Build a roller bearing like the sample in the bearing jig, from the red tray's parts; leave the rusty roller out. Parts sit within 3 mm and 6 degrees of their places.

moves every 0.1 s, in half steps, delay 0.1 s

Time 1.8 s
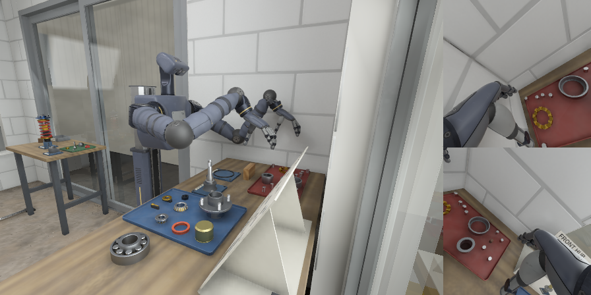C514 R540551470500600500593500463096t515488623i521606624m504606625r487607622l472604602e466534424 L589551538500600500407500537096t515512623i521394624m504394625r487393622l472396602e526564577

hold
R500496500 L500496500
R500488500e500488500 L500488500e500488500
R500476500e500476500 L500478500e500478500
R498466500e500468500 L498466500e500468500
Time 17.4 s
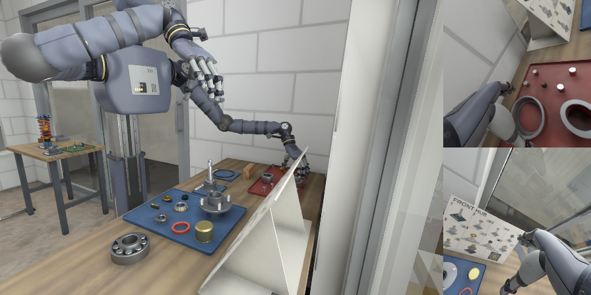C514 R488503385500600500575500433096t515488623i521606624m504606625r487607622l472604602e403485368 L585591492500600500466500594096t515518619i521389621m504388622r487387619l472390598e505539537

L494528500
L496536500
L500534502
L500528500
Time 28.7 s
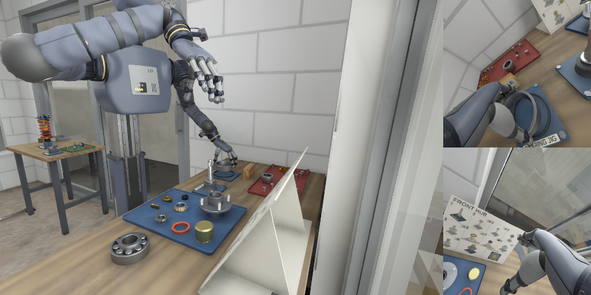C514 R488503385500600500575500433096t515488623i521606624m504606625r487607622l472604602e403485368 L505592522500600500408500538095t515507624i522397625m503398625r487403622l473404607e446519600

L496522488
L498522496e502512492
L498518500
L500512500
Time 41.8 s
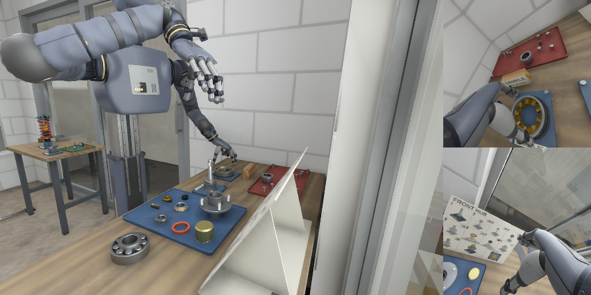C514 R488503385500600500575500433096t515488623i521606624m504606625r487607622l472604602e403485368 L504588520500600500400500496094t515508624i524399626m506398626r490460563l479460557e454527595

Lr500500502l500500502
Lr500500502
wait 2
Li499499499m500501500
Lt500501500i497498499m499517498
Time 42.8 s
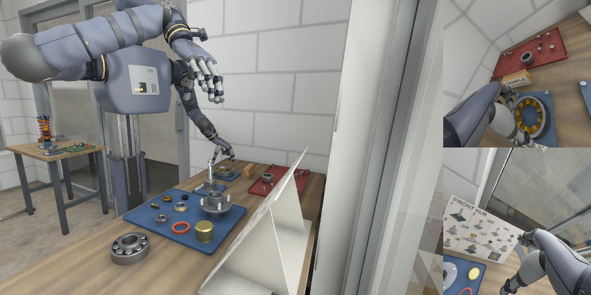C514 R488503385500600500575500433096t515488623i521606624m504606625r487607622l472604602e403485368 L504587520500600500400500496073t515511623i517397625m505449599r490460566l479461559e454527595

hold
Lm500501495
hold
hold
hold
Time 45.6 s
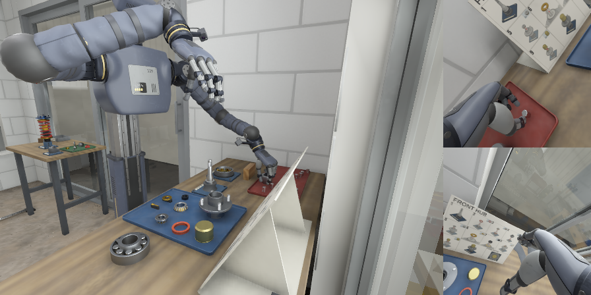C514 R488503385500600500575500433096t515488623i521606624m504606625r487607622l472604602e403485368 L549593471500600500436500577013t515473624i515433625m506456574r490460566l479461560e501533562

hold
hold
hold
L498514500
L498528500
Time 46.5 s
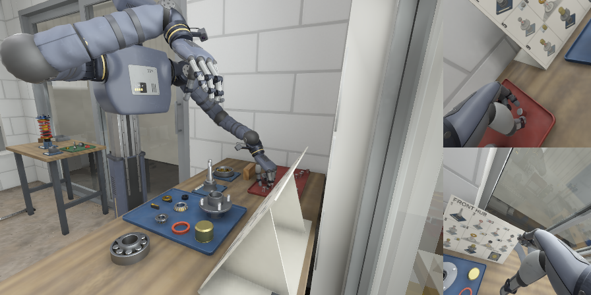C514 R488503385500600500575500433096t515488623i521606624m504606625r487607622l472604602e403485368 L549599471500600500436500577014t515473624i515433625m506456574r490460566l479461560e500535561

hold
hold
Lt499495500i500505500
hold
Lt500495500i500506500
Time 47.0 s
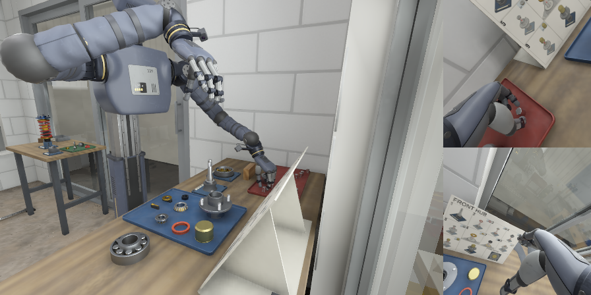C514 R488503385500600500575500433096t515488623i521606624m504606625r487607622l472604602e403485368 L549600471500600500436500577013t515472624i515434626m506456574r490460566l479461560e500535561

Lt500496500i500506500
Lt500496500i500506500
Lt501500500i500502500
Lt501496499i501505498m500500499r500500499l500500499
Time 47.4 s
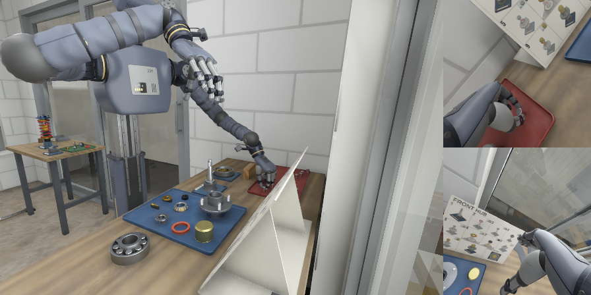C514 R488503385500600500575500433096t515488623i521606624m504606625r487607622l472604602e403485368 L549600471500600500436500577005t515468625i515440626m506456574r490460566l479461560e500535561

Lm500500497r500500497l500500497
Lt500493498i501507498
Lm500500497r500500497
Lm500500497r500500497l500500498
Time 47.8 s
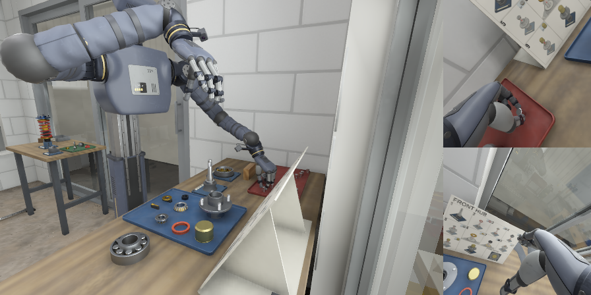C514 R488503385500600500575500433096t515488623i521606624m504606625r487607622l472604602e403485368 L549600471500600500436500577004t515468624i516441625m506456572r490460563l479461557e500535561

Lm500500497r500499498
hold
L500490500m500500498r499499499l500499499
L498474502
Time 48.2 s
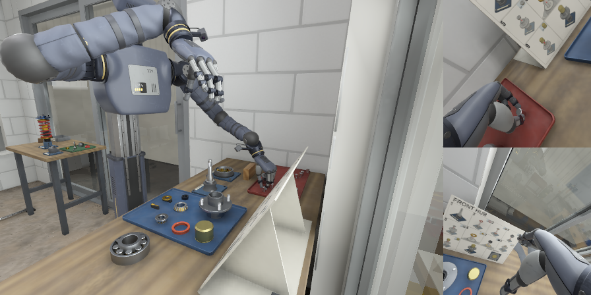C514 R488503385500600500575500433096t515488623i521606624m504606625r487607622l472604602e403485368 L549599471500600500436500577004t515467624i516441626m506456569r490459561l479460555e500535561

L492452508500498500500
L482430516500496500500
L464418532500494500500
L442420551500492500500
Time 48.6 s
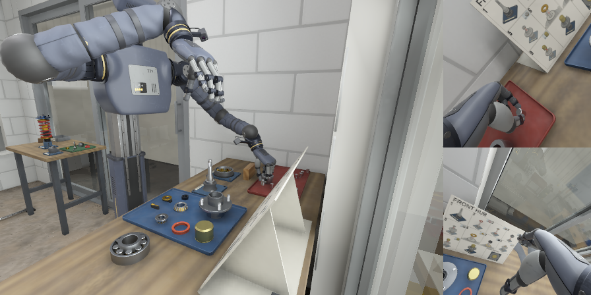C514 R488503385500600500575500433096t515488623i521606624m504606625r487607622l472604602e403485368 L546587473500600500435500576004t515467624i516441626m506456568r490459560l478459555e500530569

L423434565500488500500
L413454575500484502500
L407474577500482502500
L407490577502482500500
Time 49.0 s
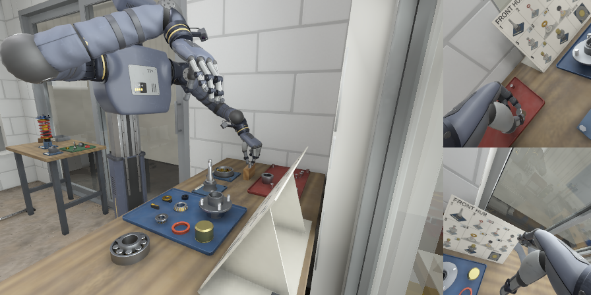C514 R488503385500600500575500433096t515488623i521606624m504606625r487607622l472604602e403485368 L529574489500600499427501569004t515467624i516441626m506456568r490459560l478459555e494517587

L409508577502480500500e451448564
L409526577500478502500
L415540571500478502500
L433552559502480500500e416510529
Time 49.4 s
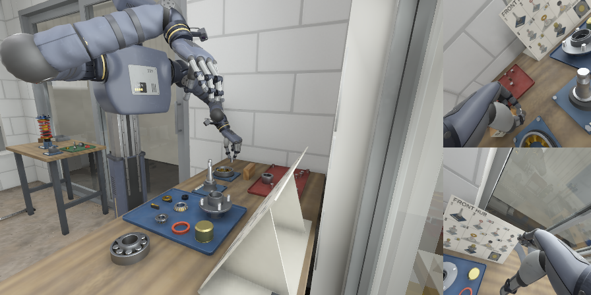C514 R488503385500600500575500433096t515488623i521606624m504606625r487607622l472604602e403485368 L509577505500600499418500557004t515467624i516441626m506456568r490459560l478459555e478511599

L456554540502486500500e442514513
L478548520502492500500e462520502
L492532506
L498514500t502494499
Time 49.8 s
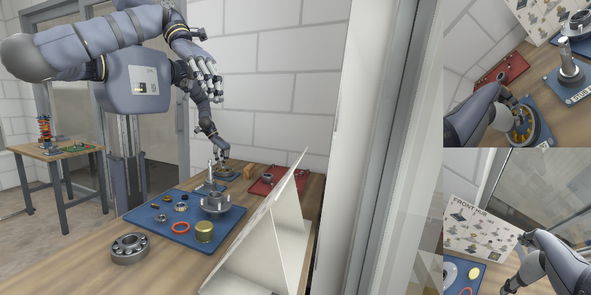C514 R488503385500600500575500433096t515488623i521606624m504606625r487607622l472604602e403485368 L501587512500600500413500549004t515467624i516441626m506456568r490459560l478459555e469513601

hold
hold
hold
hold
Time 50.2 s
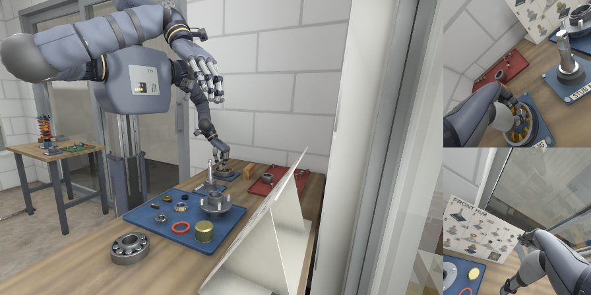C514 R488503385500600500575500433096t515488623i521606624m504606625r487607622l472604602e403485368 L500589513500600500413500549004t516468625i516441626m506456568r490459560l478459555e468514601

hold
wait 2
L502512500
L504526498
L502526498
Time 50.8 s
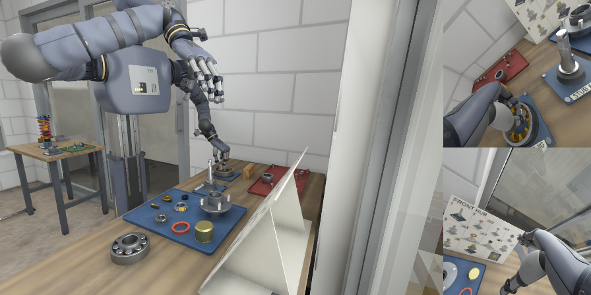C514 R488503385500600500575500433096t515488623i521606624m504606625r487607622l472604602e403485368 L501590513500600500413500549004t516468625i516441626m506456568r490459560l478459555e468515600

L500518500
hold
L500502500
hold
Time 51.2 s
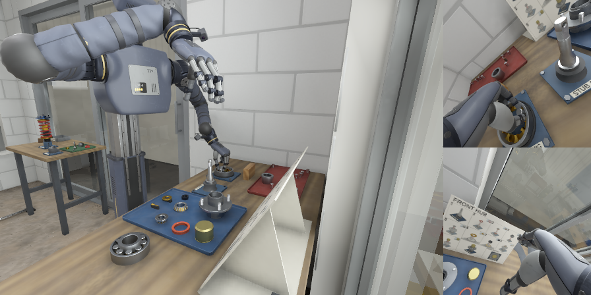C514 R488503385500600500575500433096t515488623i521606624m504606625r487607622l472604602e403485368 L501594512500600500413500549004t516468625i516441626m506456568r490459560l478459555e466518599

hold
Lt500495499i501504499
L500500500500498500500t500498500i500501500
Lt500501500i500499500
L500498500498498500500t500502500i499498500
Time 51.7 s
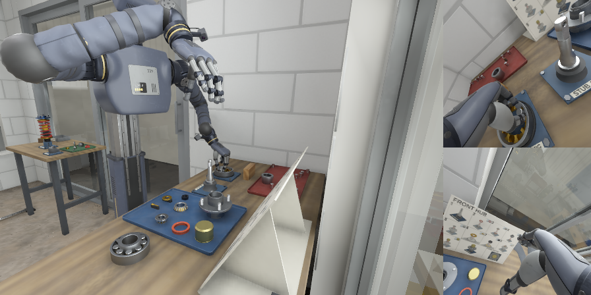C514 R488503385500600500575500433096t515488623i521606624m504606625r487607622l472604602e403485368 L501594512500600500412500548005t515468625i516440626m506456568r490459560l478459555e466518599

Lt500504500i499497500
L500496500500498500500t500504500i499496500
L502482498t500504500i499493500m500500502r500500502l500500502
L508464494500502500500i500495499m500501504r500501504l501502503
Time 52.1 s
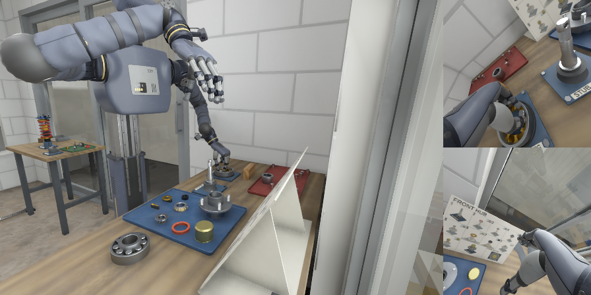C514 R488503385500600500575500433096t515488623i521606624m504606625r487607622l472604602e403485368 L501594512500600500412500547010t515472625i515438626m506456568r490459560l478459555e466518599

L528444480500508500500r500501505
L552432462500512500500m500501503r500501503l501501503e588470485
L577438445502516502500m500500502r500500502
L595450431500518502500m500500502
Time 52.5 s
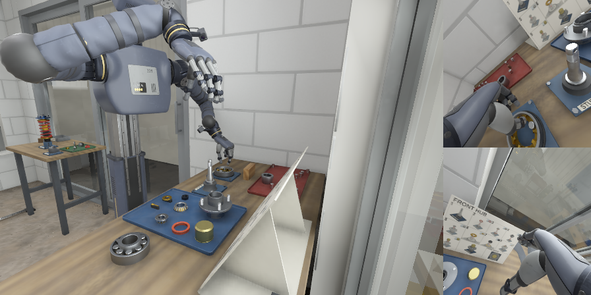C514 R488503386500600500575500433096t515488623i521606624m504606625r487607622l472604602e403485368 L509581506500600500415500553014t515474625i515433625m506457572r490460565l479461559e483512596

L603462427500518500500m500499502
L603474427500518500500
L605484425498516500500
L607494421498514500500
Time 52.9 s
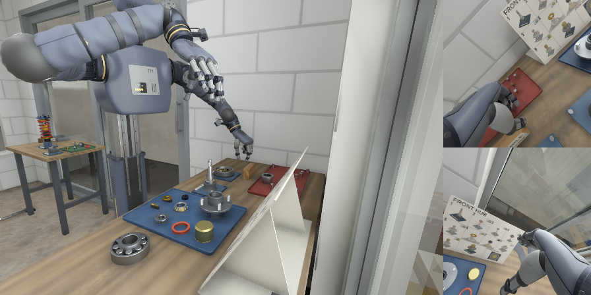C514 R488503385500600500575500433096t515488623i521606624m504606625r487607622l472604602e403485368 L529574492499600501422499563014t515474625i515433625m507457574r490460566l479461559e496514587

L609506419498514498500
L609516419498514498500
L605530423498512500500
L599544427498510500500
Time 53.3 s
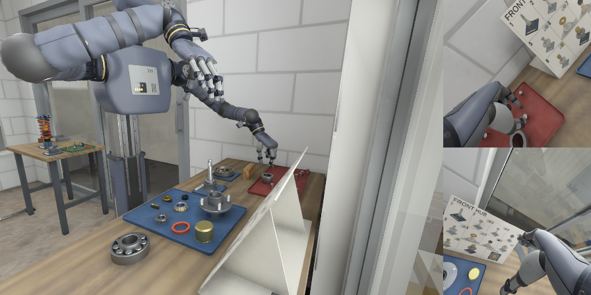C514 R488503385500600500575500433096t515488623i521606624m504606625r487607622l472604602e403485368 L556575473499600500430499572015t515474625i515433625m506456574r490460566l479461559e508526561

L581560439500508498500
L560570453500506498500
L534564472498504498500
L512550488
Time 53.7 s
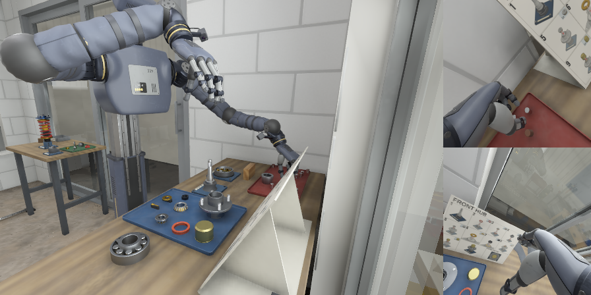C514 R488503385500600500575500433096t515488623i521606624m504606625r487607622l472604602e403485368 L572586461499600500434499575015t515474625i515433625m506456574r490460566l479461559e511530545

L502530498
hold
L498502500
hold
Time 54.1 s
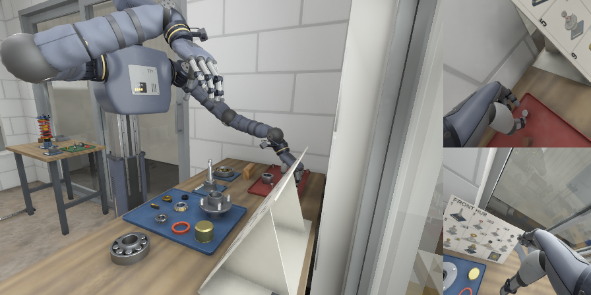C514 R488503385500600500575500433096t515488623i521606624m504606625r487607622l472604602e403485368 L574593460500600499435500576015t515474625i515433625m506456574r490460566l479461559e511532542

hold
hold
hold
L498514500
L498530498
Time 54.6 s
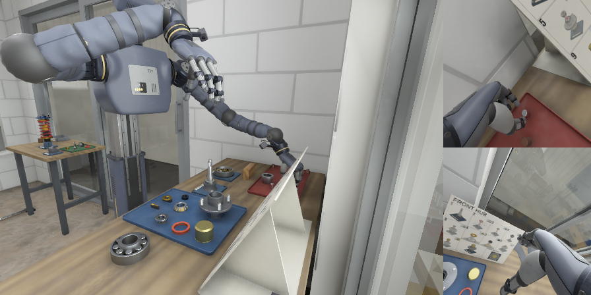C514 R488503385500600500575500433096t515488623i521606624m504606625r487607622l472604602e403485368 L573594460500600499435500576015t515474625i515433625m506456574r490460566l479461559e510533541

L500532500
L500524500
hold
L500504500
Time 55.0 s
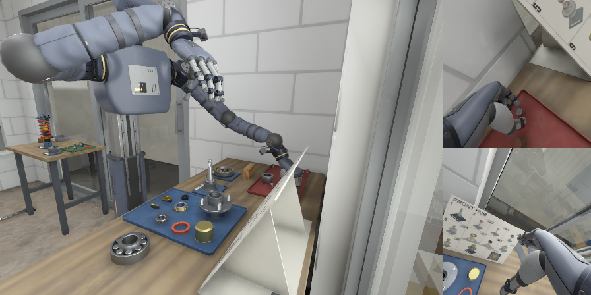C514 R488503385500600500575500433096t515488623i521606624m504606625r487607622l472604602e403485368 L573600460500600500435500576015t515474625i515433625m506456574r490460566l479461559e509534539

L500500500
hold
Lt500494499i500503500
Lt500493499i500504500
hold
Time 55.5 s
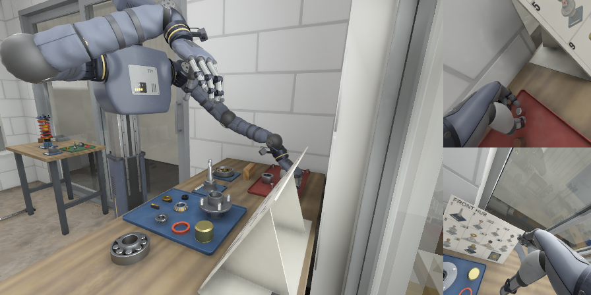C514 R488503385500600500575500433096t515488623i521606624m504606625r487607622l472604602e403485368 L573600460500600499435500576009t515470624i515435625m507456574r490460566l479461559e509534539

Lt500496500i500504500
Lt500497500i500504500
Lt500497500i500504500
Lt500501500i500501500
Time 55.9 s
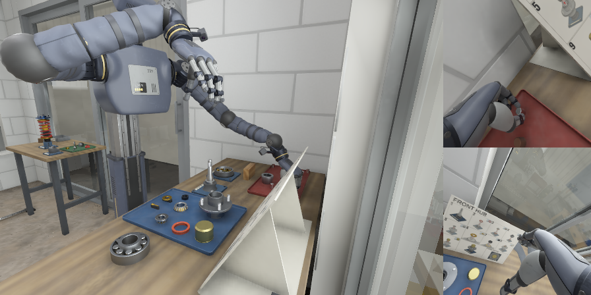C514 R488503385500600500575500433096t515488623i521606624m504606625r487607622l472604602e403485368 L573600460500600499435500576004t515466624i515438626m506456574r490460566l479461559e509534539

Lt500497499i500504499m500500499r500500499l500500499
Lm500500497r500500497l500500498
Lt501495499i501504499l500500497
Lt500495499m500500497r500500497
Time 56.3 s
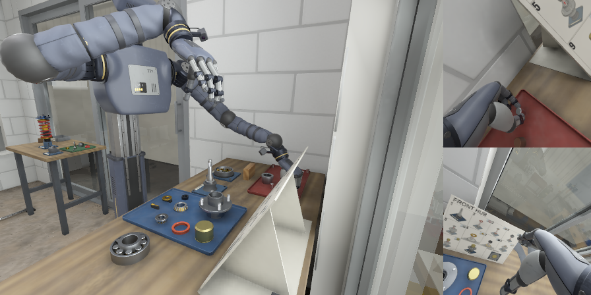C514 R488503385500600500575500433096t515488623i521606624m504606625r487607622l472604602e403485368 L573600460500600499435500576004t515466624i515439625m507456572r490460563l478461557e509534539

Lm500500497r500499498l501499498
Li500504499m500500497r500499498
L500496500r500499498l500499499
L498482502i500505499m500500498l500499499
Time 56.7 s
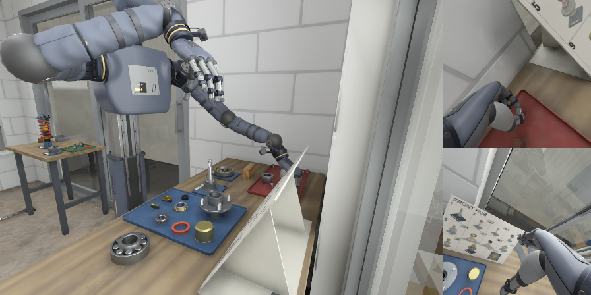C514 R488503385500600500575500433096t515488623i521606624m504606625r487607622l472604602e403485368 L573600460500600500435500576004t515466624i516439625m507456569r490459561l479460555e509534539

L494466508
L480448522500502500500
L464434538500504500500
L445428557500504500500
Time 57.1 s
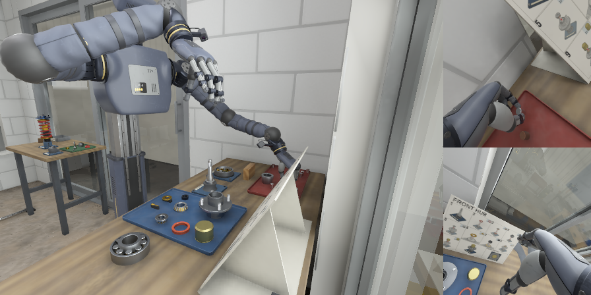C514 R488503385500600500575500433096t515488623i521606624m504606625r487607622l472604602e403485368 L570591463500600500435500576004t515466624i515439626m507456567r490459560l478459555e510532545

L431434573500504500500
L423442583500506502500
L421452585
L421462585500502502500e483402606
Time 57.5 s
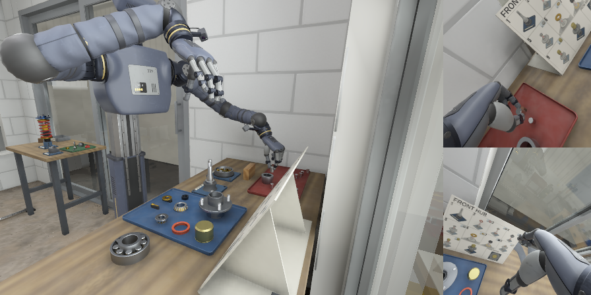C514 R488503385500600500575500433096t515488623i521606624m504606625r487607622l472604602e403485368 L555577479500600499438501578004t515466624i515439626m507456567r490459560l478459555e507523568

L421470585502502500500
L427480575e501360566
L437488563500500502500e522338530
L441492557e532328494
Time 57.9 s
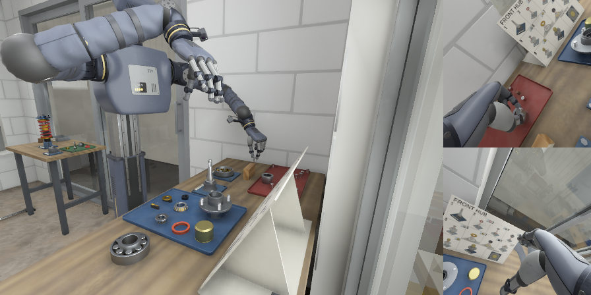C514 R488503386500600500575500433096t515488623i521606624m504606625r487607622l472604602e403485368 L539571497501600500438501579004t515466624i515439626m507456567r490459560l478459555e504498588

L437498559500498502500e524356480
L435504565500494504500
L433510573500492502500
L427528579500490502500
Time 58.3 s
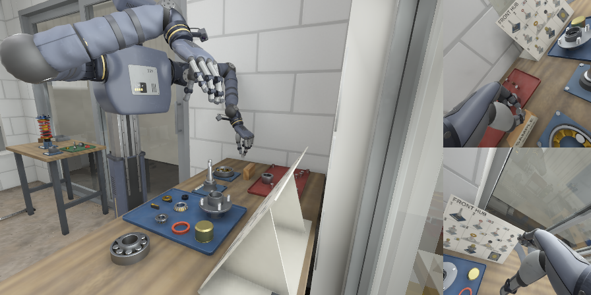C514 R488503385500600500575500433096t515488623i521606624m504606625r487607622l472604602e403485368 L524572513501600500436500577004t515466624i515439626m507456567r490459560l478459555e508465587

L429548577500488502500
L445562557500488500500
L466566536500490500500
L482556518
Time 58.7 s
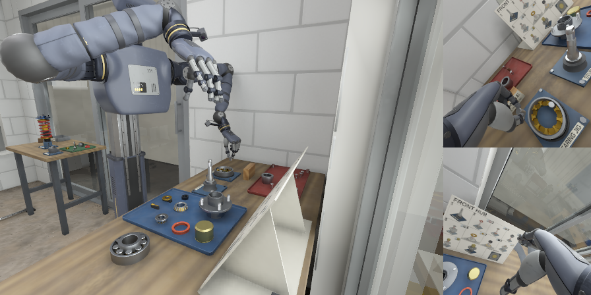C514 R488503386500600500575500433096t515488623i521606624m504606625r487607622l472604602e403485368 L512584525500600499430501571004t515466624i515439626m507456567r490459560l478459555e506471589

L494538508
L498518502
L498504500
hold
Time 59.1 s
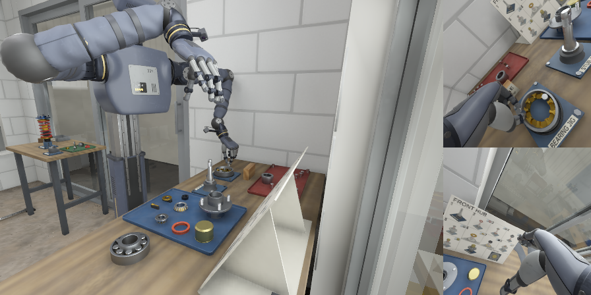C514 R488503385500600500575500433096t515488623i521606624m504606625r487607622l472604602e403485368 L511589526500600499429500571004t515466624i515439626m507456567r490459560l478459555e506476589

hold
hold
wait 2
L500512500
L500524498
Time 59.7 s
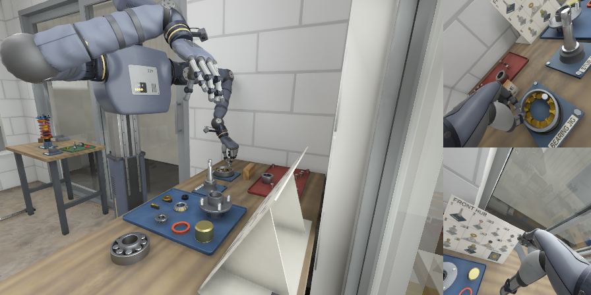C514 R488503385500600500575500433096t515488623i521606624m504606625r487607622l472604602e403485368 L511589526500600500429500571004t515466624i515439626m507456567r490459560l478459555e506476589

L498524498
L500516500
L500508500
L498502500
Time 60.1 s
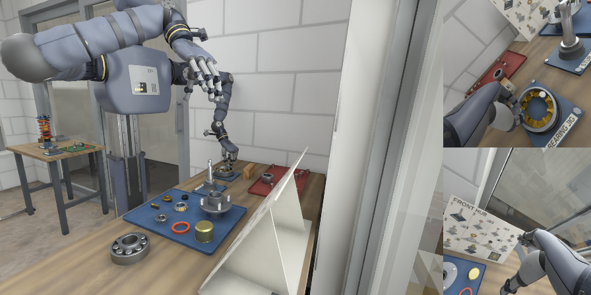C514 R488503385500600500575500433096t515488623i521606624m504606625r487607622l472604602e403485368 L511594526500600500429500571004t515466624i515439626m507456567r490459560l478459555e506481590

hold
L500500500
Lt501496499i501503499
Lt500499500i500501500
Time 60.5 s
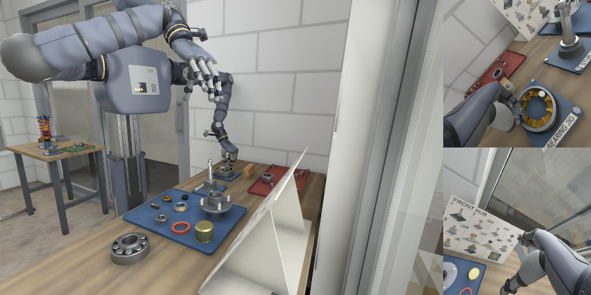C514 R488503385500600500575500433096t515488623i521606624m504606625r487607622l472604602e403485368 L511594526500600500429500571004t515466624i515439626m507456567r490459560l478459555e506481590

L500498500500498500500t500501500i500499500
Lt500502500i500498500
L500500500500498500500t500503500i500497500
Lt500505500i499495500m500500501r500500501
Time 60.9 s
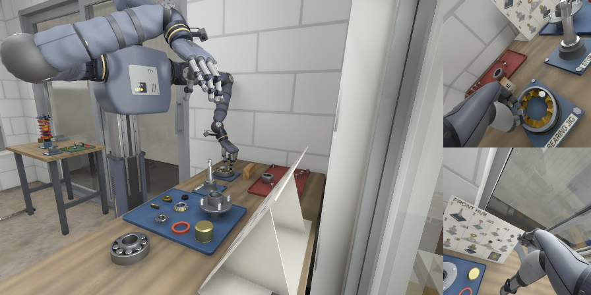C514 R488503385500600500575500433096t515488623i521606624m504606625r487607622l472604602e403485368 L511594526500600500429500570007t515468624i516437626m507456567r490459560l478459555e506481590

L500498500500498500500t500506500i499495500m500501503r500500502l500500502
L502482500m500501505r500501504
L506464498m500500505
L520444496500496500500m500500502r500501503l500500502
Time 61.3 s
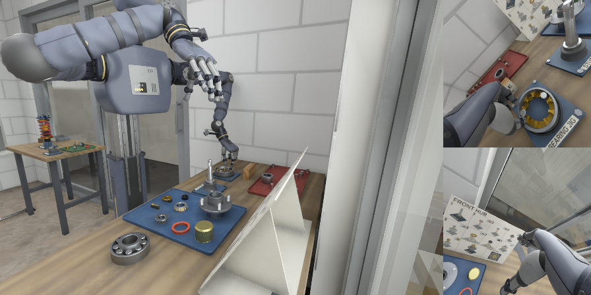C514 R488503385500600500575500433096t515488623i521606624m504606625r487607622l472604602e403485368 L512590526500600500428500569014t515474624i515432626m507457572r490460564l478459556e506477589

L540428494500494500500m499500502r500500502
L568426489500492500500
L592434485500488500500r500500501l500501501
L610450483500484500500
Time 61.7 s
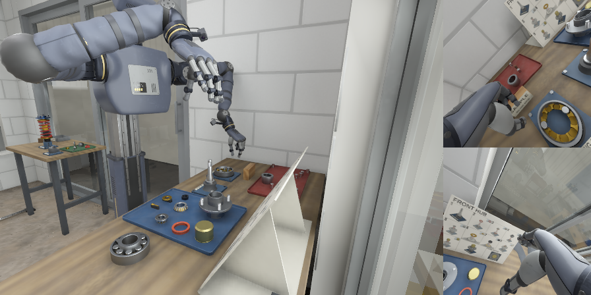C514 R488503385500600500575500433096t515488623i521606624m504606625r487607622l472604602e403485368 L523577524500600500424500565014t515474624i515432626m506457574r490460566l478459558e506466589

L618464481500482500500e514486482
L620478481500482500500l501501501
L620490481500480500500
L612498479500480500500e512568502
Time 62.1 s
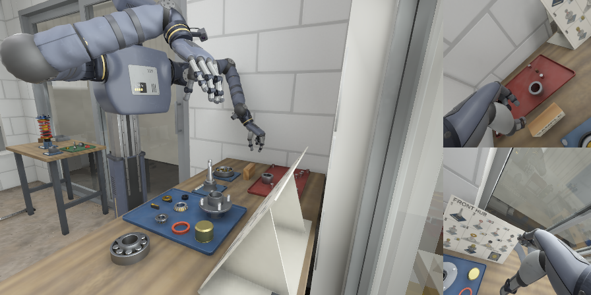C514 R488503385500600500575500433096t515488623i521606624m504606625r487607622l472604602e403485368 L549570520500600500416500555015t515474624i515432626m506457574r490460566l478461559e508462585

L604504483500482498500e488622526
L602512489500482498500e472672524
L604522485500482500500e480682488
L604536481500484500500
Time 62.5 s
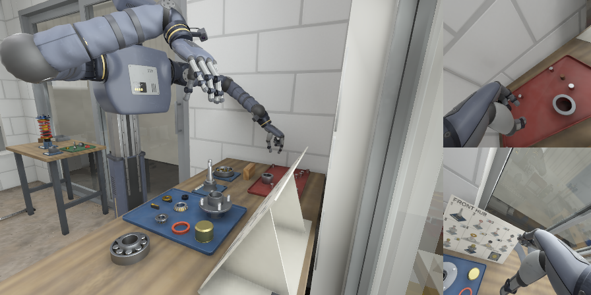C514 R488503386500600500575500433096t515488623i521606624m504606625r487607622l472604602e403485368 L576572517499600500408500540015t515474624i515432626m506457574r490460566l479461560e506496586

L604550475500484498500
L594562477500484498500
L572570483502488498500
L546566488502492498500
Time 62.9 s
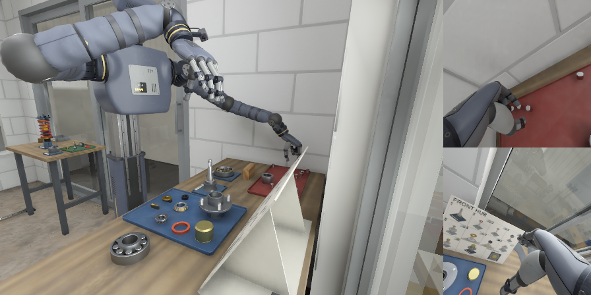C514 R488503385500600500575500433096t515488623i521606624m504606625r487607622l472604602e403485368 L594583513499600499405499531015t515474624i515432626m506457574r490460566l479461560e509515573

L522550494
L508532498
L502514498
hold
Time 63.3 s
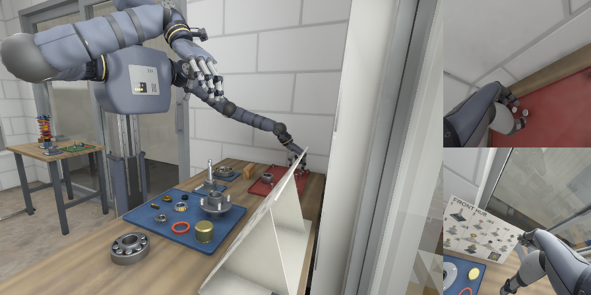C514 R488503385500600500575500433096t515488623i521606624m504606625r487607622l472604602e403485368 L599593512499600500404499529015t515474624i515432626m506457574r490460566l479461560e511523562

hold
hold
hold
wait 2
L500514500
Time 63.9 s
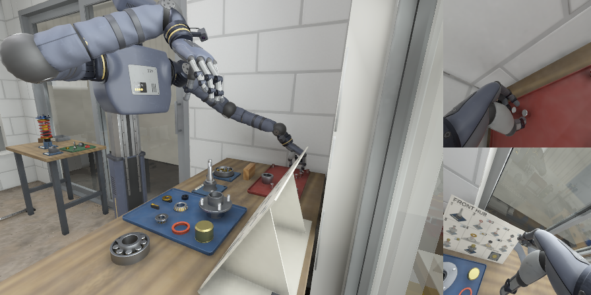C514 R488503385500600500575500433096t515488623i521606624m504606625r487607622l472604602e403485368 L599593512500600500404500529015t515474624i515432626m506457574r490460566l479461560e511523562

L500528500
L500530498
L500524498
L500514500
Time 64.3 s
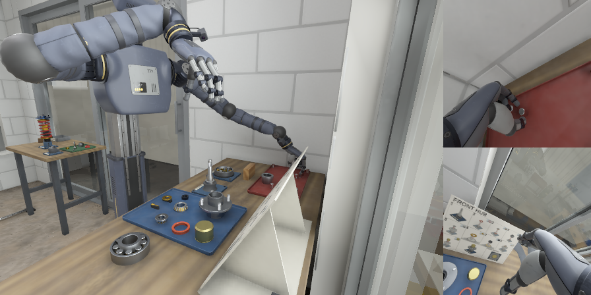C514 R488503385500600500575500433096t515488623i521606624m504606625r487607622l472604602e403485368 L599598512500600500404500529015t515474624i515432626m506457574r490460566l479461560e510525559

L498504500
hold
hold
Lt500496500i500506500
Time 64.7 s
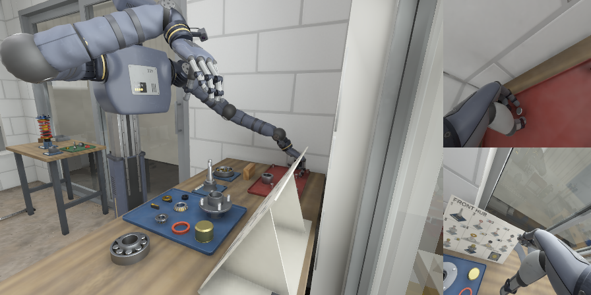C514 R488503385500600500575500433096t515488623i521606624m504606625r487607622l472604602e403485368 L598600512500600500404500529015t515474624i515432626m506457574r490460566l479461560e510526558

Lt500495500i501507500
Lt500495500i501507500
Lt500496500i501507500
Lt500496500i501507500
